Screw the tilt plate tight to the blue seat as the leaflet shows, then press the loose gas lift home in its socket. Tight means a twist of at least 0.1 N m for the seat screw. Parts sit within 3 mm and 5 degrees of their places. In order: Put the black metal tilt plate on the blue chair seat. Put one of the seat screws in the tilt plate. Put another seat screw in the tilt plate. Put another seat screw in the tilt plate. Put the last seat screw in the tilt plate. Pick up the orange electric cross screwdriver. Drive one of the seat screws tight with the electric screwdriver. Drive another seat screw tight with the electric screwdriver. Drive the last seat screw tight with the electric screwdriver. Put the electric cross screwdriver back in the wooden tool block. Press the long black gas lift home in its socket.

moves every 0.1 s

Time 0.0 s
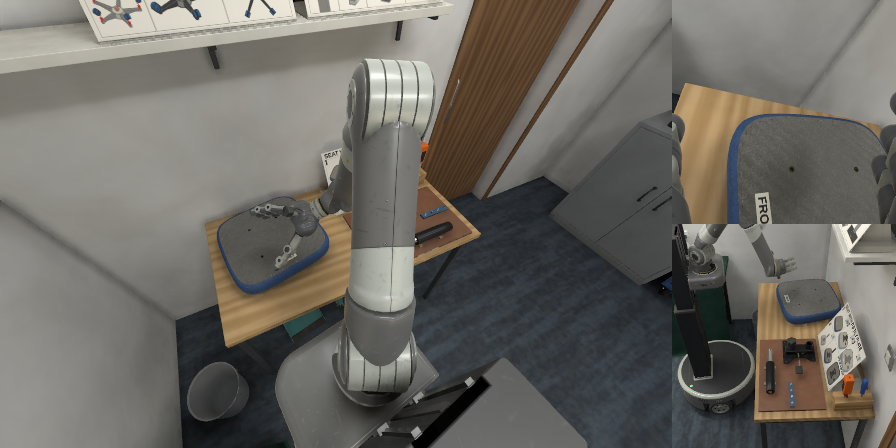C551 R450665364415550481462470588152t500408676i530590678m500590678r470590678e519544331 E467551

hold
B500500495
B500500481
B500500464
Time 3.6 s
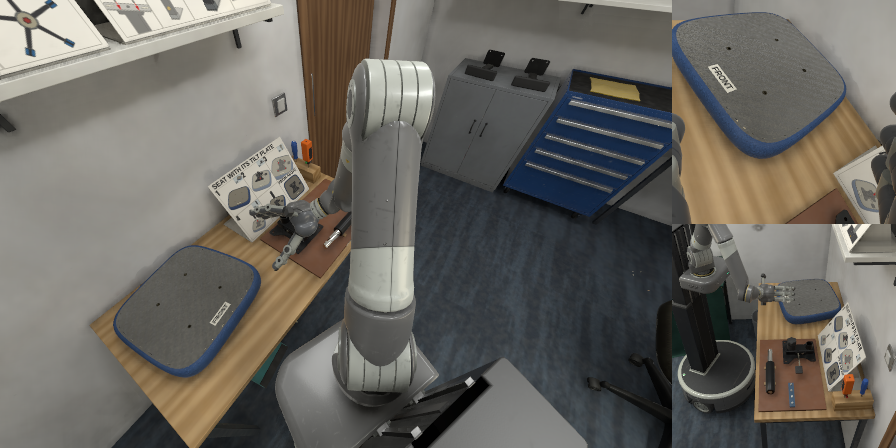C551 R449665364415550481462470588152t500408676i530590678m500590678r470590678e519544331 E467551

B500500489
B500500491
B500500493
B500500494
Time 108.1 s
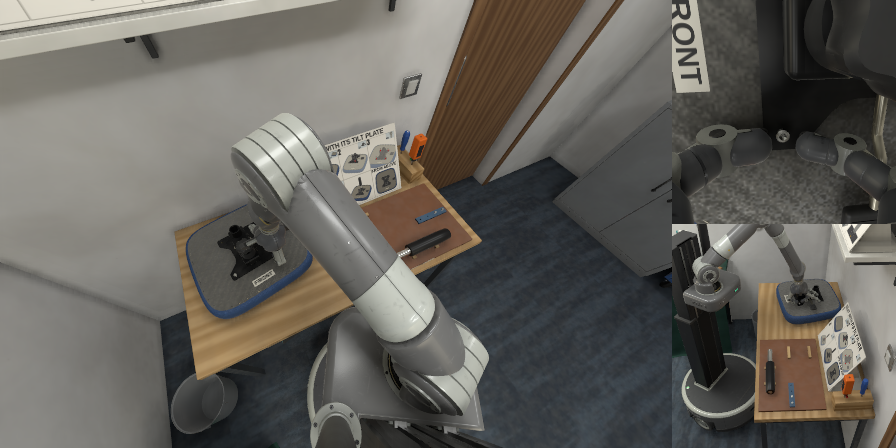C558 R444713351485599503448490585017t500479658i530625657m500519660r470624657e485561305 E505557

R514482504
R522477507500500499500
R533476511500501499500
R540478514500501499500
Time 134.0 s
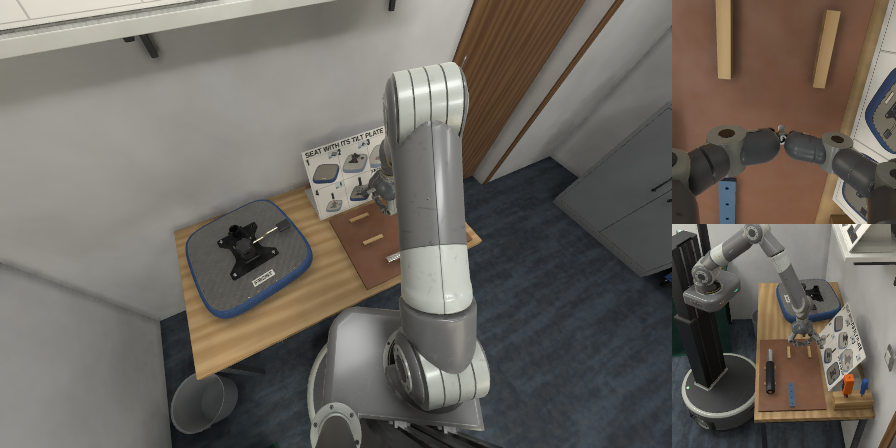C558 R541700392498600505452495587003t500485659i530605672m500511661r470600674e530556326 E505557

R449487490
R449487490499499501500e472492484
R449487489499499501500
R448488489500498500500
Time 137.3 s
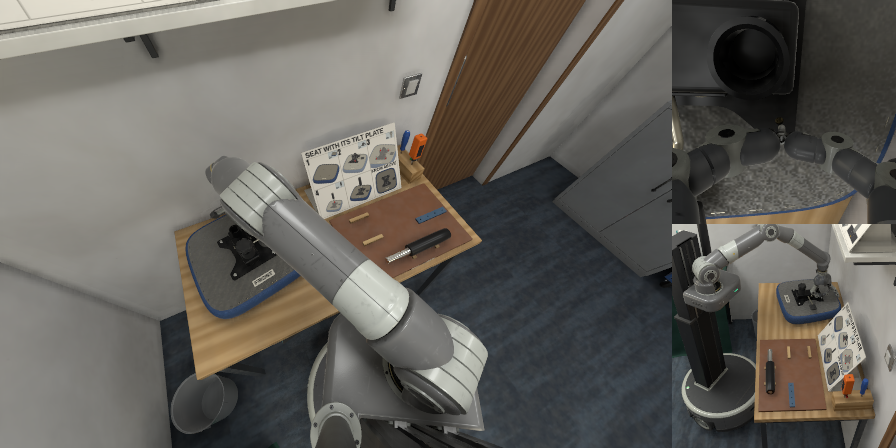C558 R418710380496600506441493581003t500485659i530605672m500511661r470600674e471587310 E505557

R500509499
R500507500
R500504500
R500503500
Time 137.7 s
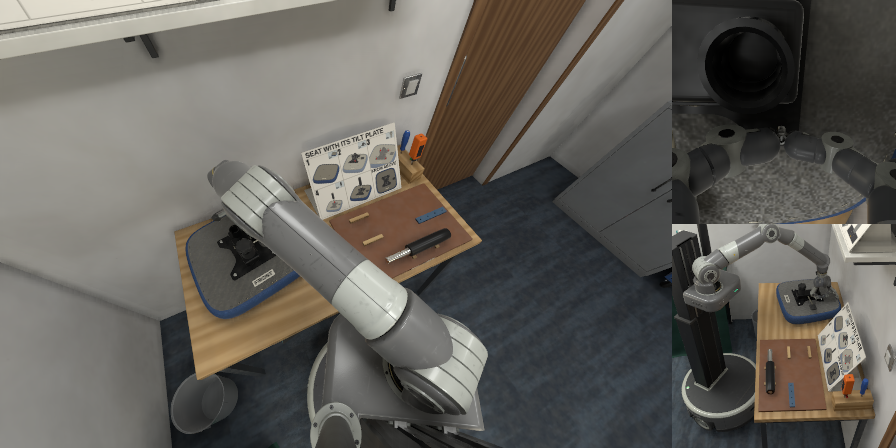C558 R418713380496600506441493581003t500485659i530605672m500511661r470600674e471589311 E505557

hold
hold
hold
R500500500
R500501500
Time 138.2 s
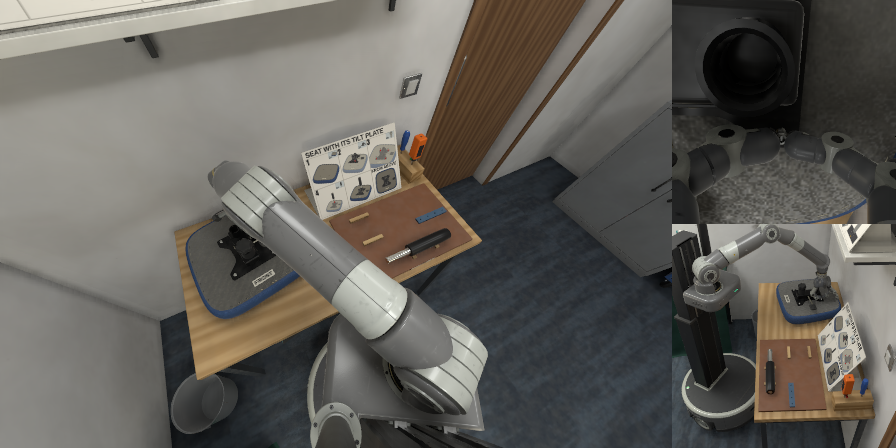C558 R418713380496600506441493581003t500485659i530605672m500511661r470600674e470589311 E505557

R500502500
Rt500503498i500505497m500495497
Rt500501499i500502499m500498499
R500500500t500499500i500500501m500501500
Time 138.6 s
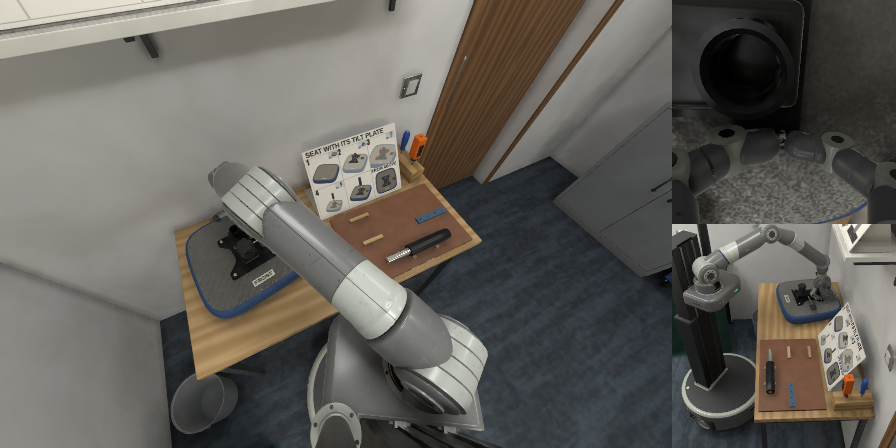C558 R418714380496600506441493581003t500485659i530607671m500511661r470600674e470589311 E505557

Rt500498500m500502500
Rt500496500m500504500
Rt500494500i500508495m500507500r500509495
Rt500496500i500514490r500515491
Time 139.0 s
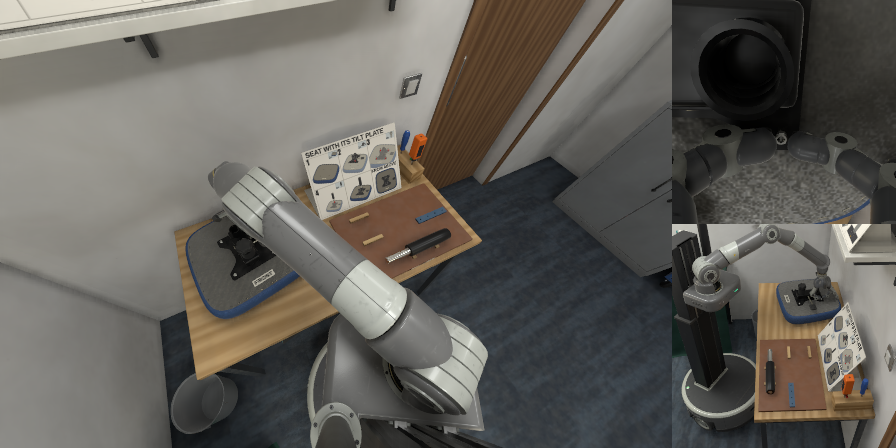C558 R418714380496600506441493581009t500481659i530606671m500514661r470602673e470590311 E505557

Rt500498499r500516490
Ri500510492r500514490
Ri500509492r500511492
Ri500509493
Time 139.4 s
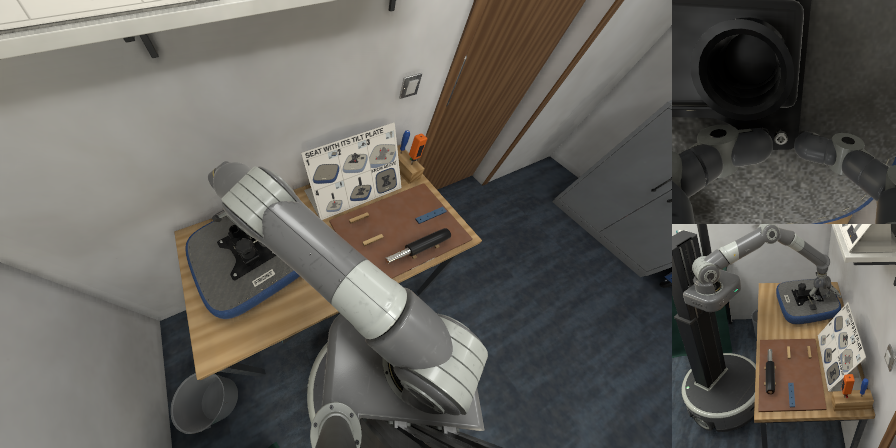C558 R418714380496600506441493581015t500480658i530619662m500518661r470620661e470590311 E505557

Ri500505496r500504496
Ri500505496
hold
hold
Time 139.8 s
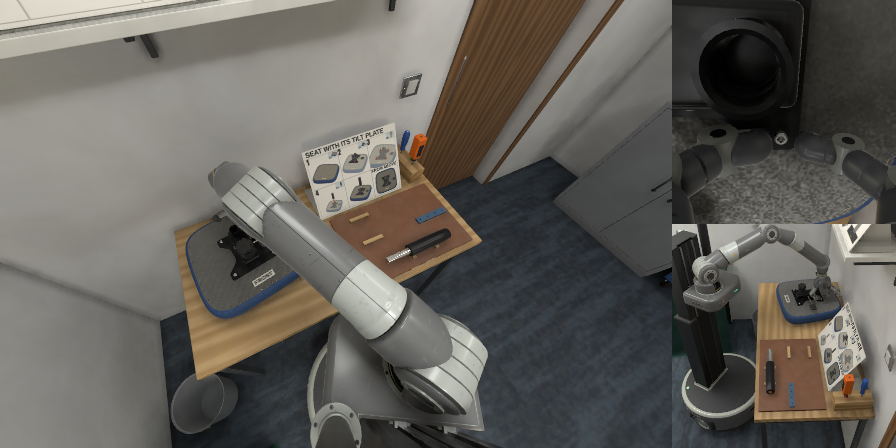C558 R418714380496600506441493581015t500479658i530624658m500518661r470624657e470590311 E505557

R501496500i500501499
R501490500i500502498r500501500
R500482500
R500476500
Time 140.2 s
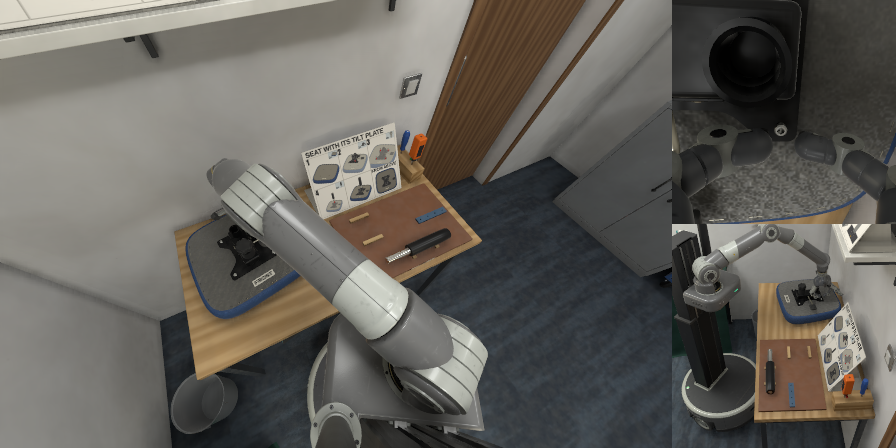C558 R418710380496600506441493581015t500479658i530623659m500518661r470626656e471587310 E505557

R500473500i500503497e501485492
R501474500
R500480500
R500488500
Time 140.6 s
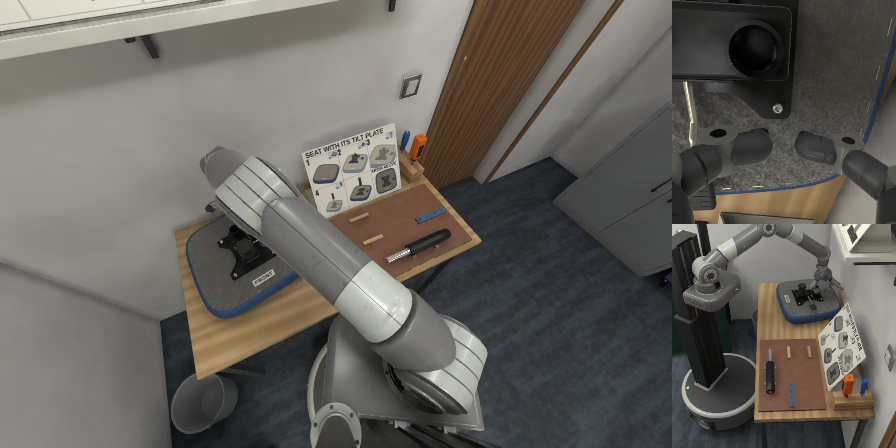C558 R418699380496600506441492581015t500479658i530623659m500518661r470625657e472581308 E505557

R500495500
hold
hold
Rt500500501
Rt500492508i500499501m500509507r500495504
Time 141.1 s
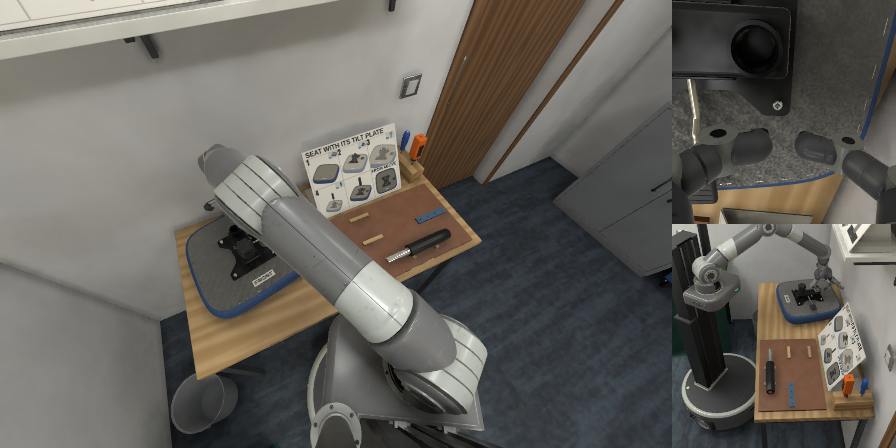C558 R418698380496600506441493581015t500479658i530622659m500518661r470625657e472580307 E505557

Rt500472519i500488509m500531518r500485512
Rt500445520i500476515m500549519r500478515
Rt500442512i500476515m500556510r500474514
Rt500454501i500479510m500539501
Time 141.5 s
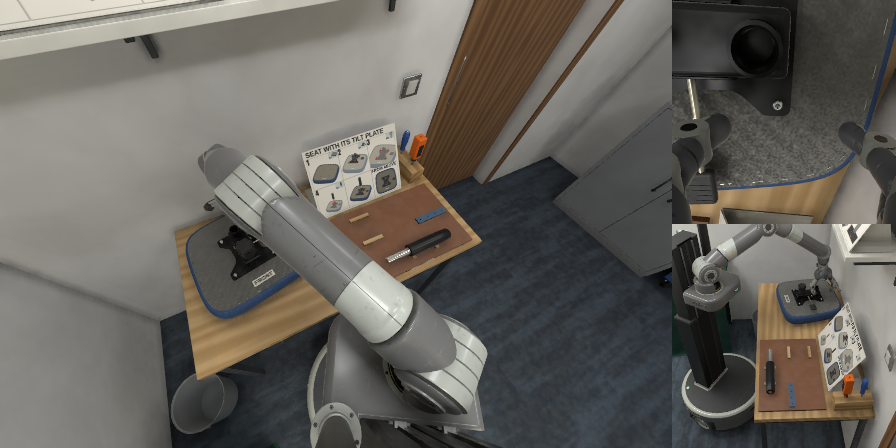C558 R418698380496600506441493581107t500435680i530602673m500565681r470601675e472580307 E505557

Rt500474496
Rt500487496m500512497r500498500
Ri500498501
R501499500t500502499i500494501m500498499r500495500
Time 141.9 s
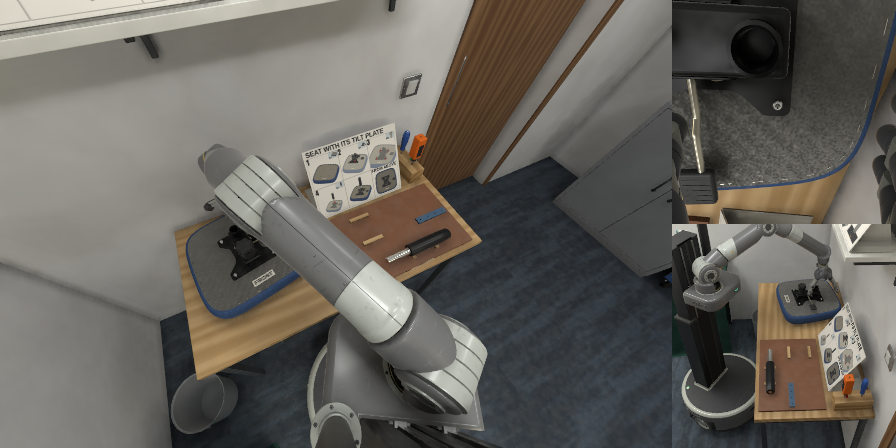C558 R418698380496600506441493581152t500409676i530591678m500588678r470591678e472580307 E505557

R502495501t500511499i500487500m500488500r500487500
R506491501500501501500t500511500i500488500m500488500r500488500
R515486503500503503500t500510500i500489500m500489500r500488500
R525482506501505505500t500507500i500488500m500489500r500488500
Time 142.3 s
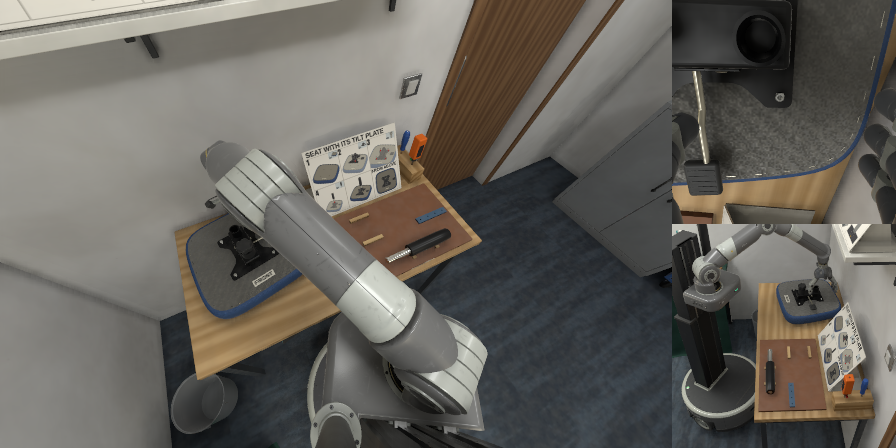C558 R421694381494600506443491582132t500420676i530577678m500575678r470577678e475575307 E505557

R537481510501508507500t500507500i500488500m500488500r500488500
R545483510501510508500t500506500i500489500m500488500r500488500
R549484512501510509500t500507499i500488500m500488500r500488500
R550485512501510509500t500507499i500488500m500488500r500488500
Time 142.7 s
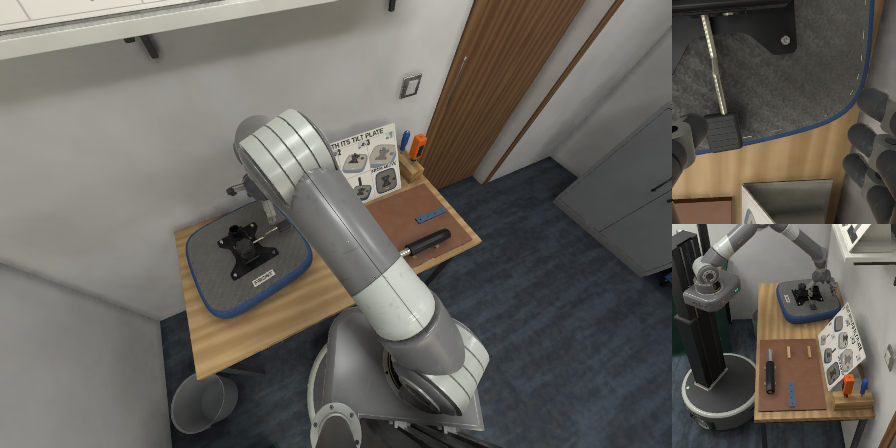C558 R439687386483598510457483588110t500428677i530563678m500561678r470562678e489560308 E505557

R551485512501511509500t500509499i500488500m500488500r500488500
R551486512501511509500t500510500i500488500m500488500r500488500
R550486512501510509500t500510500i500495500m500495500r500495500e540480504
R550486512501510509500t500511500i500495500m500495500r500495500e540483503
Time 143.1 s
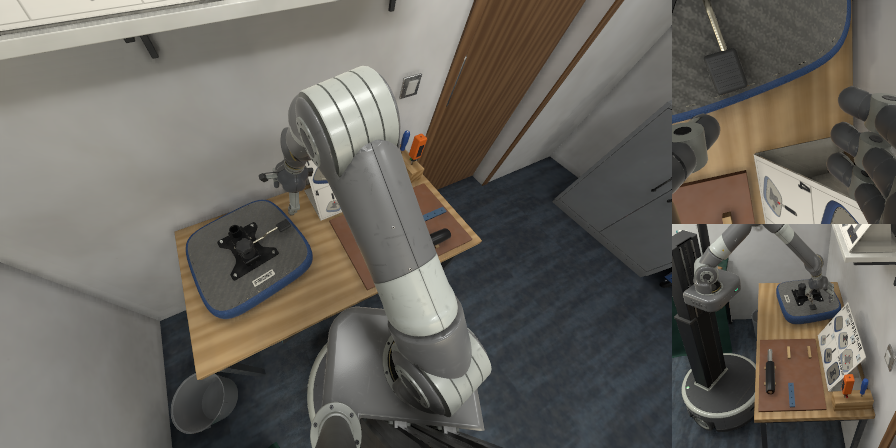C558 R461680391472595516475476594087t500438676i530549678m500548678r470549678e507549310 E505557

R550485512501510510500t500511500i500497500r500497500e542485503
R551485512501510510500t500511500e543487502
R551487512500511509500t500501500i500498500m500498500r500498500e542489502
R550488513500511509500t500503500i500496500m500497500r500496500e539492502
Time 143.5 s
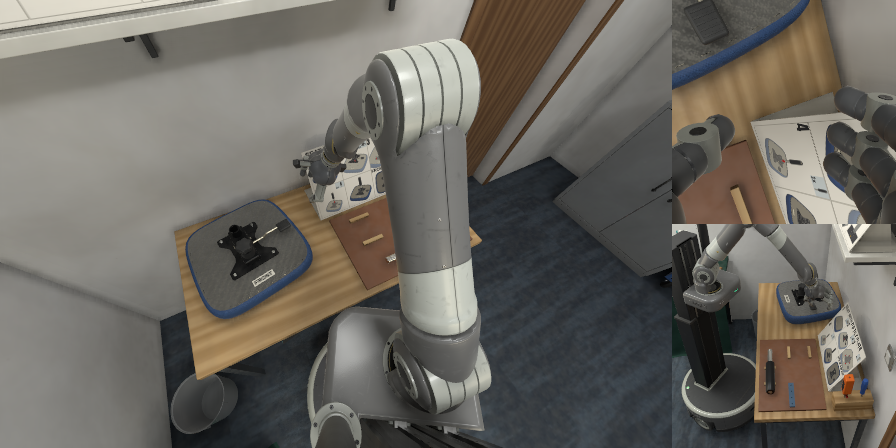C558 R484674397462589523494472596074t500448676i530546678m500546678r470546678e526543311 E505557

R549491514501510510500t500501500i500499500m500499500r500499500e537495503
R550494515501510510500t500504500i500499500m500499500r500499500
R551497517501511510500i500501500m500501500r500501500
R550499518502511510500t500502500i500499500m500500499r500499500
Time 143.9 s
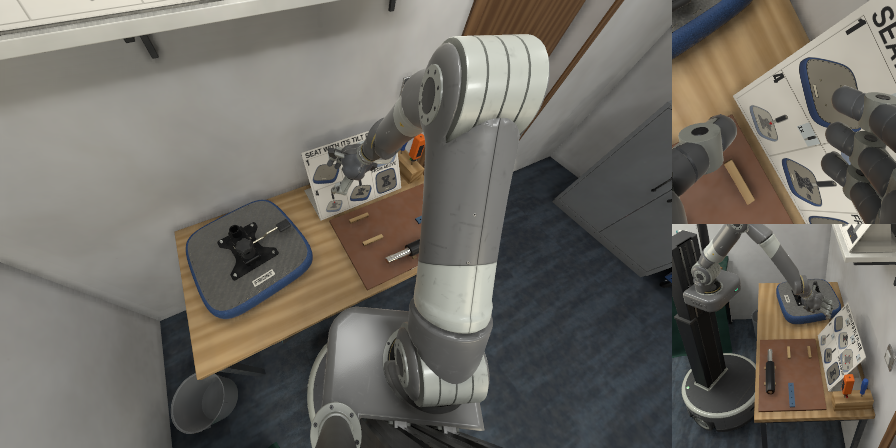C558 R506671404453583532514471595071t500450676i530545678m500544678r470545678e541542313 E505557

R549500519502510509500t500502500i500501500m500501500r500501500
R550501519501510509500m500501500
R549501519501511510500
R549501519502511510500
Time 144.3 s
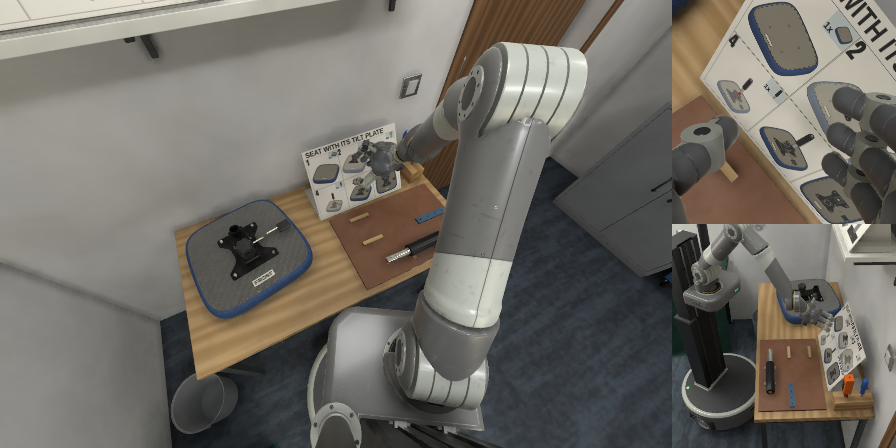C558 R528671412448575541533473590070t500452676i530545678m500545678r470545678e555546317 E505557

R550501518502511509500
R550501518502511509500
R549501518502511510500
R549501519502511510500
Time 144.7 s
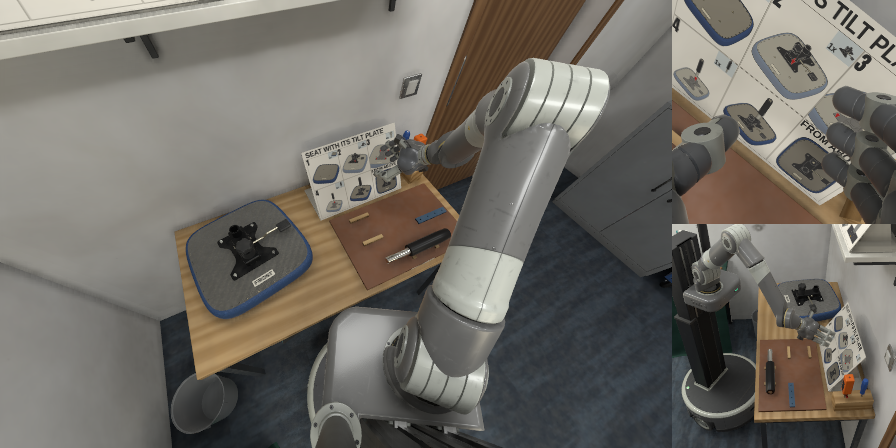C558 R549671421446566552551477583070t500452676i530545678m500545678r470545678e568553320 E505557

R550501519502511509500
R549501518502511509500e522519507
R548501519502511510500
R547502520502511510500
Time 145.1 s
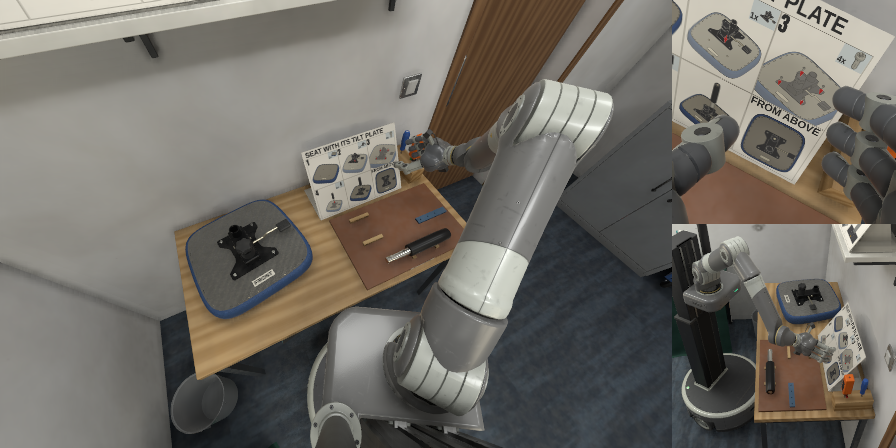C558 R571671430446556562567484573070t500452676i530545678m500545678r470545678e579561324 E505557

R545506522502511509500
R541510525502511509500
R536515530502511509500
R530519532502511508500
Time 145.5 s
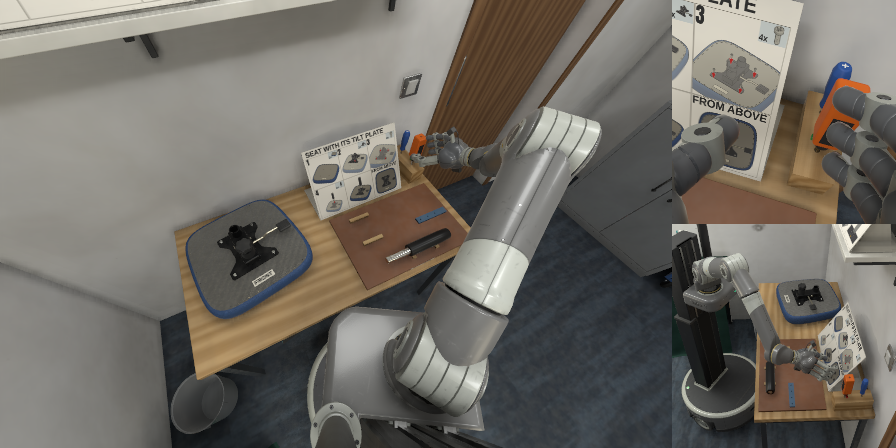C558 R590675441449548572579493561070t500452676i530545678m500545678r470545678e588575328 E505557

R523519530501509507500
R515515525501507505500
R507510517501505503500
R501505510501503501500
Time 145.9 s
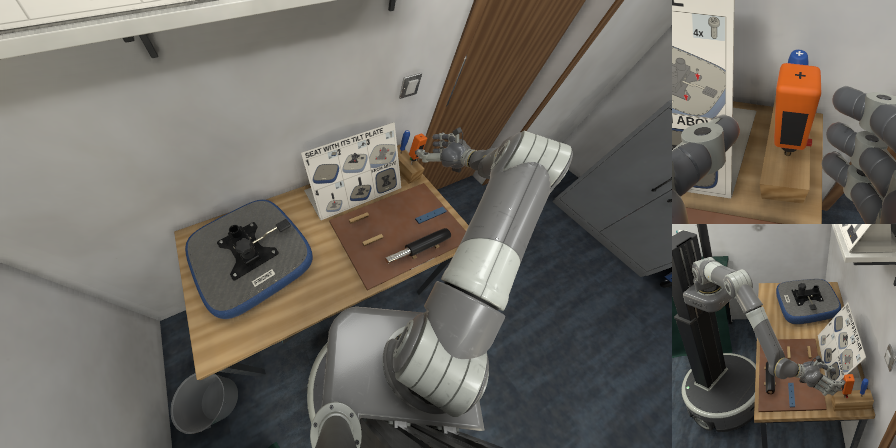C558 R598682452452543577585500553070t500452676i530545678m500545678r470545678e592589333 E505557

R499502505
hold
hold
hold
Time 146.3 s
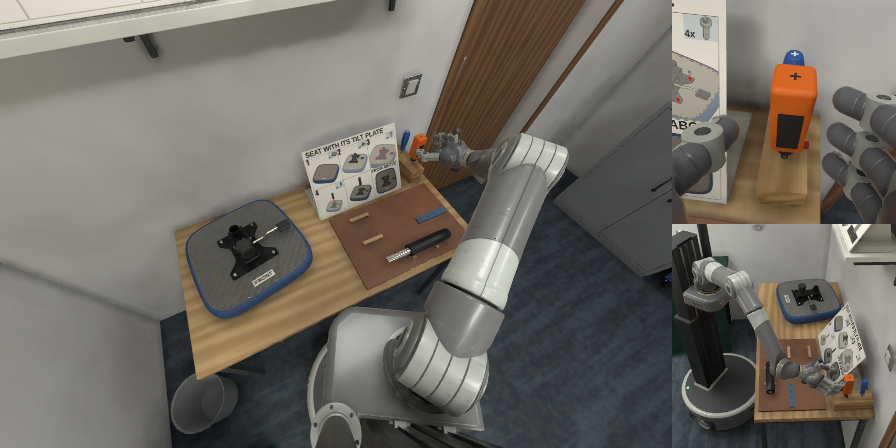C558 R598682453454542578586499552070t500452676i530545678m500545678r470545678e592590333 E505557

R499502502t500504500i500496500m500496500r500496500
R498506505500501501500t500507499
R496512509500502501500t500503500i500497500m500497500r500497500
R494516512500503500500t500509498i500495499m500495499r500495499
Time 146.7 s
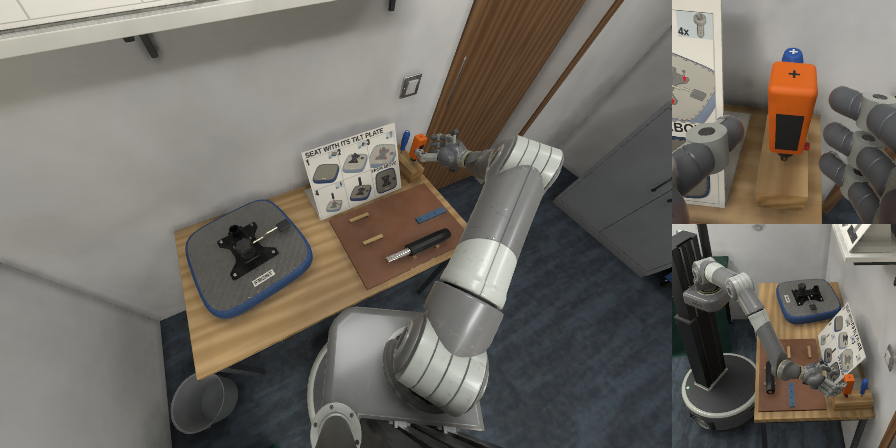C558 R597685456454542578586500550063t500456676i530542678m500542678r470542678e591593335 E505557

R493519515500503500500t500500501i500499500m500499500r500499500
R492518517500503500500t500499500
R493515515500503500500
R494510512m500501500
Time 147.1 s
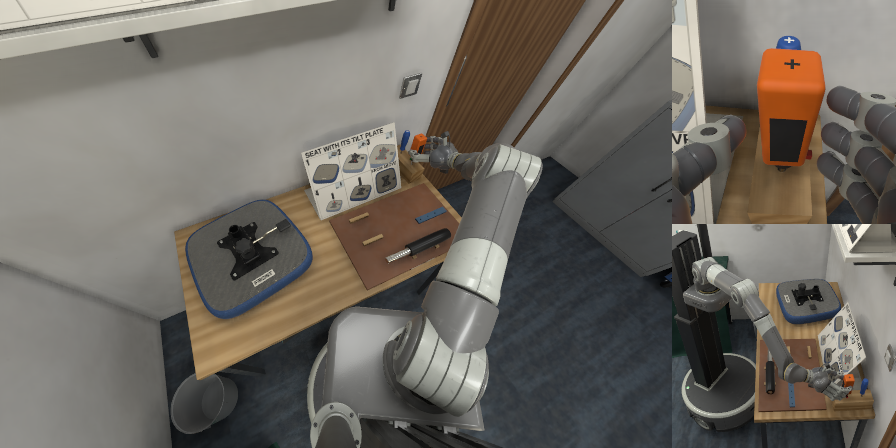C558 R594693462457542580588501547061t500457676i530541678m500541678r470541678e589601338 E505557

R496504508
R497501505
R499500502
hold
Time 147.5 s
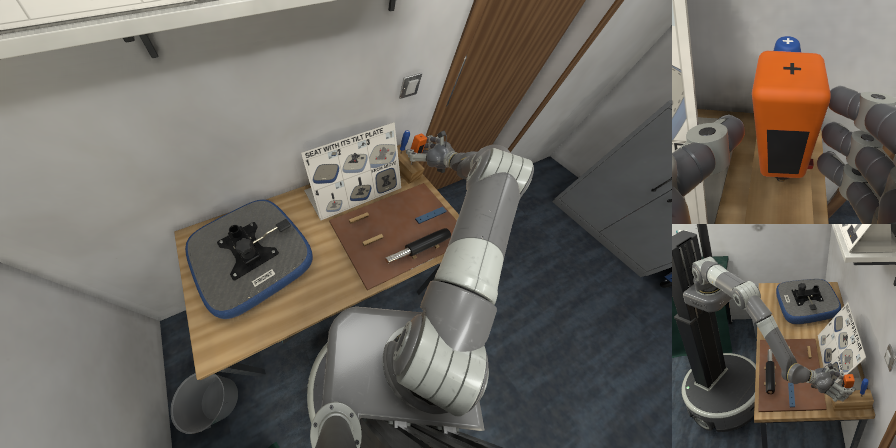C558 R592694465458542580589500546062t500456676i530541678m500541678r470541678e588604339 E505557

hold
R500500500t500505500i500495500m500495500r500495500
hold
Ri500495500m500495500r500495500
Rt500505500i500495500m500495500r500495500
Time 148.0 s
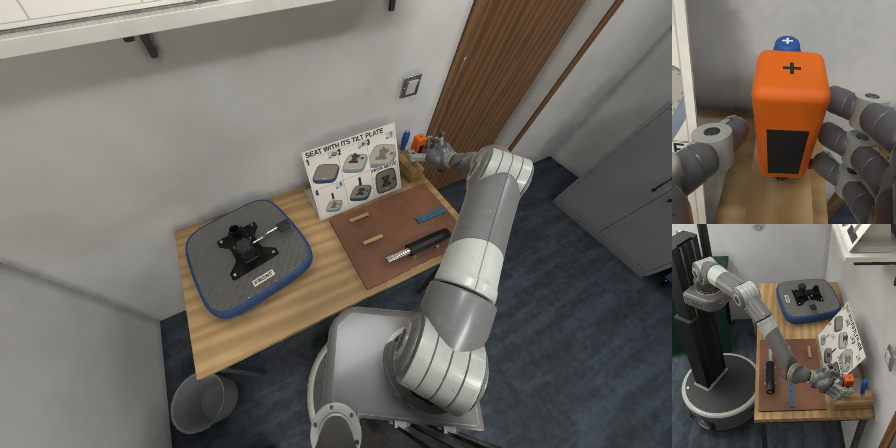C558 R592694465458542580589500546053t500460676i530536678m500537678r470536678e588604339 E505557

Rt500505500i500495500m500495500r500495500
Rt500505500i500495500m500495500r500495500
Rt500505500i500495500m500495500r500495500
Rt500505500i500495500m500495500r500495500
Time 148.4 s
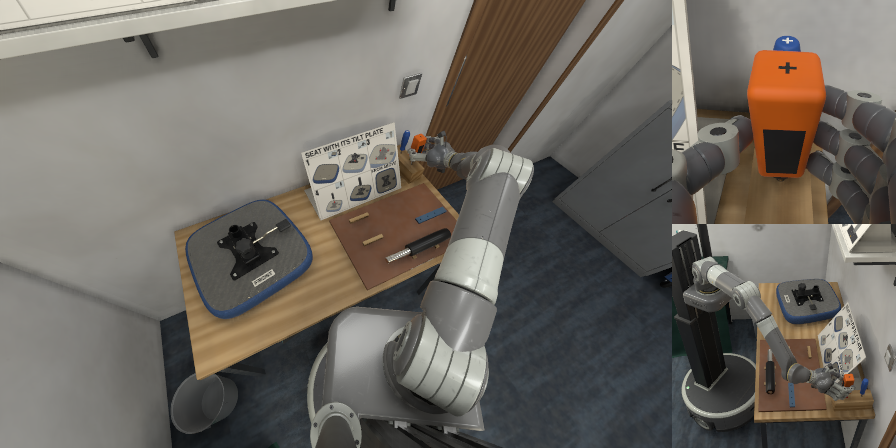C558 R592694465458542580589500546042t500466676i530531678m500531678r470531678e588604339 E505557

R500500500t500505500i500495500m500495500r500495500
Rt500499500i500495500m500495500r500499500
Rt500505499i500497499m500498499r500497499
Rt500517495i500492498m500493498r500492498
Rt500528490i500488496m500488496r500486496
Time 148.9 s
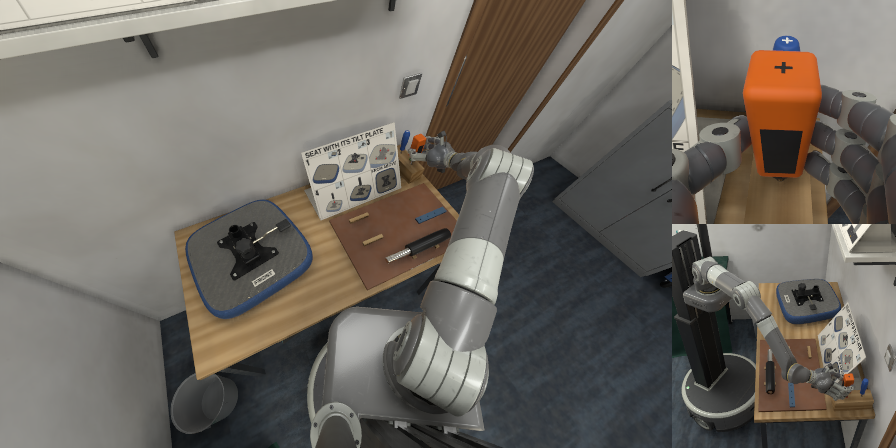C558 R592694465458542580589500546038t500467676i530528678m500528678r470529678e588604339 E505557

Rt500530488i500486495m500486495r500485495
Rt500529489i500484495m500484495r500483495
hold
hold
R500496500
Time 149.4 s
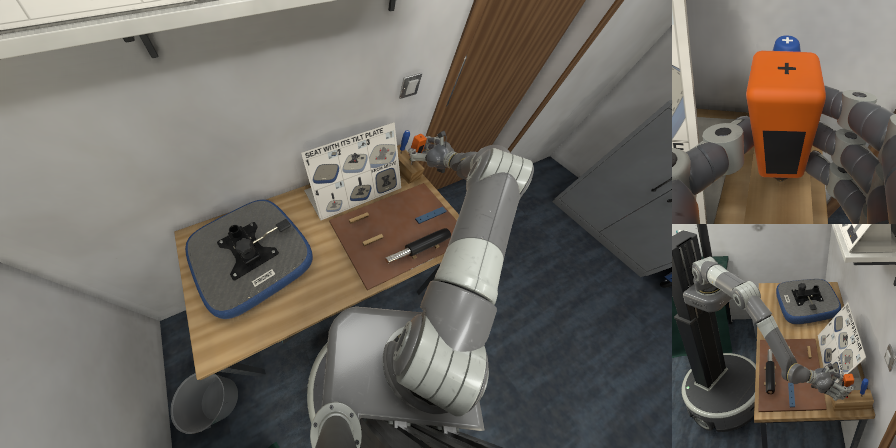C558 R592694465458542580589500546036t500469675i530528678m500528678r470528678e588604339 E505557

R500491500
R500483500
R500476500
R500470500
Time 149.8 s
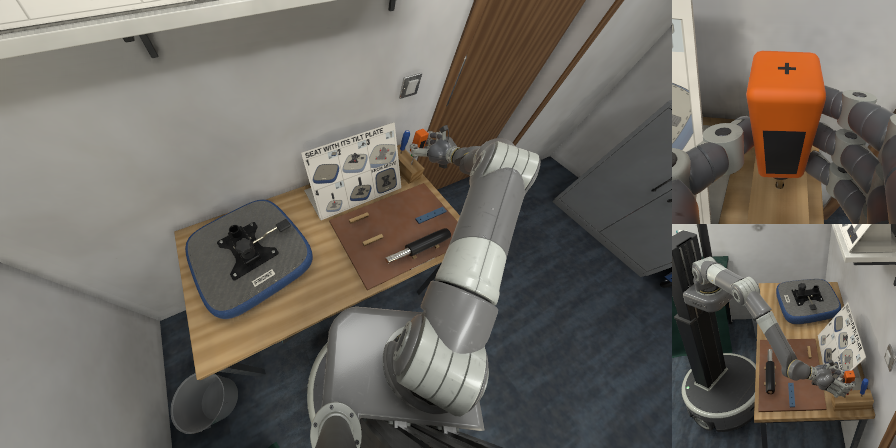C558 R592686465458542580589500546036t500469675i530528678m500528678r470528678e587599338 E505557

R500468499
R499467498
R496469497500499500500
R490473492500496500500
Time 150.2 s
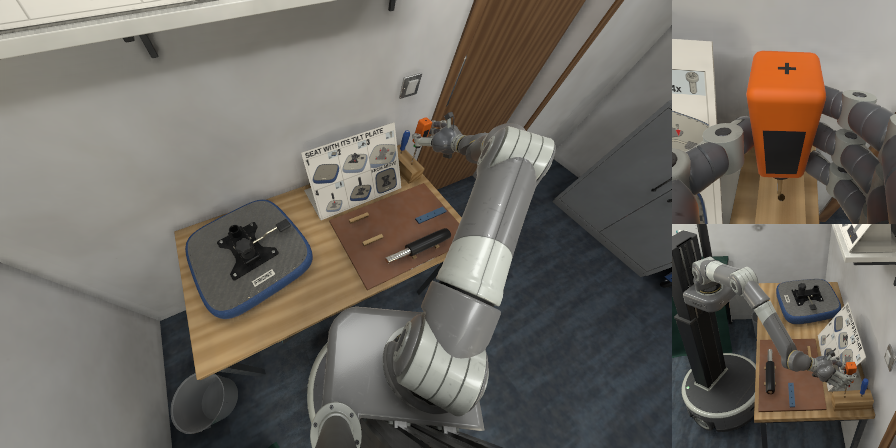C558 R591673464457542580588500547036t500469675i530528678m500528678r470528678e586588336 E505557

R482478486500493500500
R473483479500491500500e494478494
R466487473500489500500e492477493
R462490470500487500500
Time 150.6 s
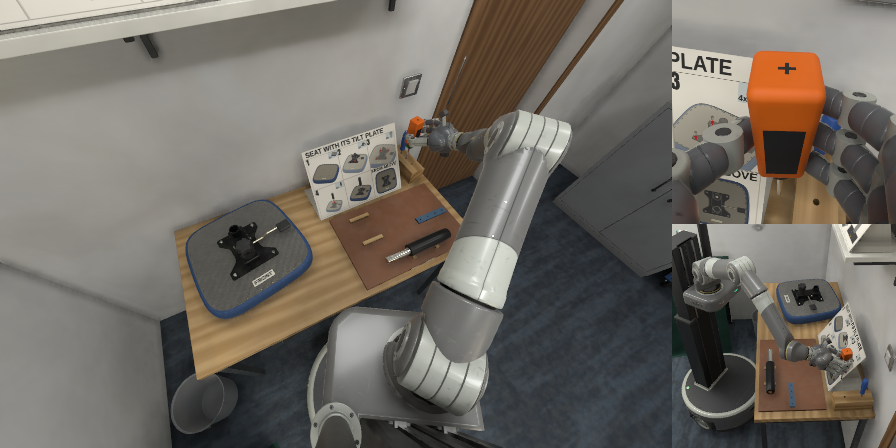C558 R578666454447542573581500559036t500469675i530528678m500528678r470528678e583578333 E505557

R460491469500486501500
R460492469500486501500
R459492469500485500500
R458493470499485500500
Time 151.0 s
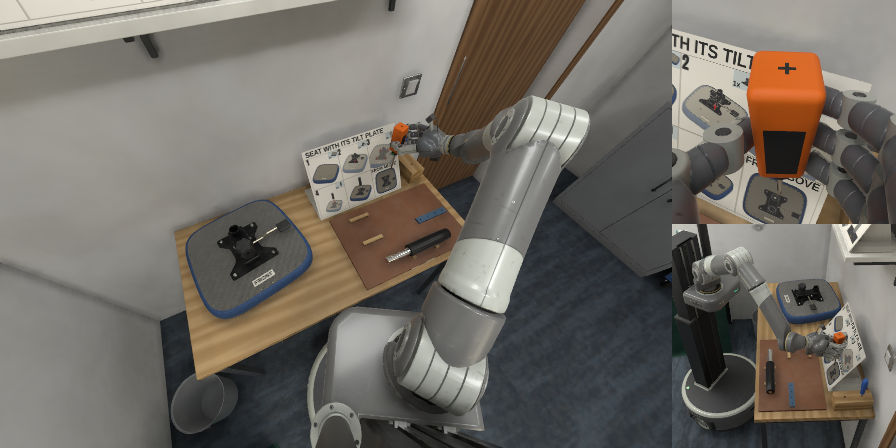C558 R560663440433542561567499574036t500469675i530528678m500528678r470528678e580569329 E505557

R456494472499486501500
R455496475500486501500
R454498476500485500500
R454498477499485500500
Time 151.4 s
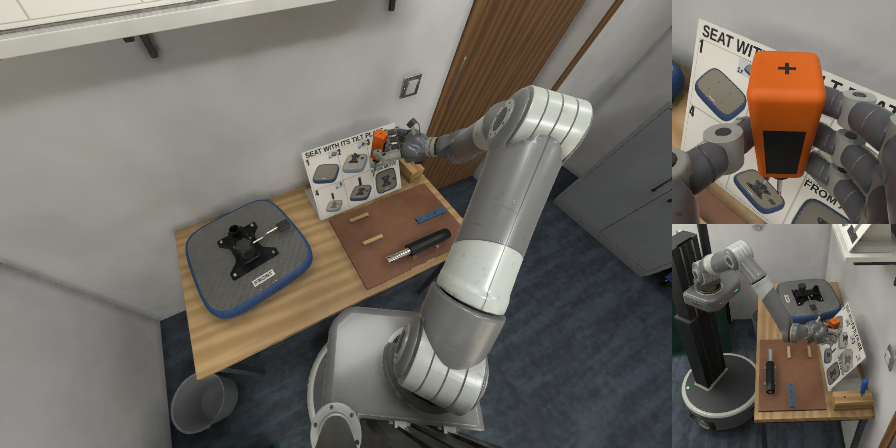C558 R540661428422543546550500586036t500469675i530528678m500528678r470528678e577565327 E505557

R453499477499486500500
R452500477500486501500
R453499478500486501500
R454500478500486500500
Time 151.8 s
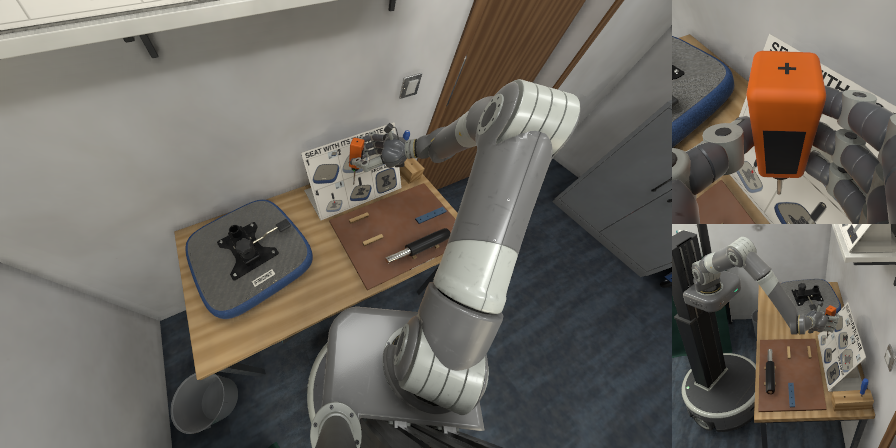C558 R519661418414543529532500595036t500469675i530528678m500528678r470528678e571563328 E505557

R453499478500486500500
R453499478499487500500
R454499479499487500500e480500506
R454499478500486500500
